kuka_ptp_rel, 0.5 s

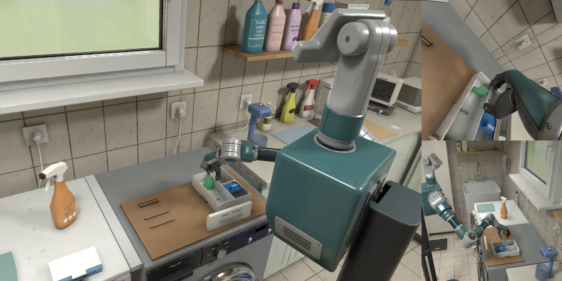R joints 29 47 -46 105 11 -78 55, 551 -257 129, 2 -23 -97, 97 -23 8, 33, tips 15 23 124, 23 71 125, 7 71 125, -10 41 61, -21 40 57. Torso joints 875. Camera -130 594 896, 56 -67 -49, -73 -68 9

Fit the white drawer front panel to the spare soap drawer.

PTP_REL {A1 -21.12, A2 13.87, A3 8.69, A4 17.86, A5 2.62, A6 17.00, A7 22.21}
GRIP(34.9)
SET_index({index_x 1.0, index_y 0.9, index_z 0.0})
SET_ring({ring_x 0.1, ring_y -0.1, ring_z 3.9})
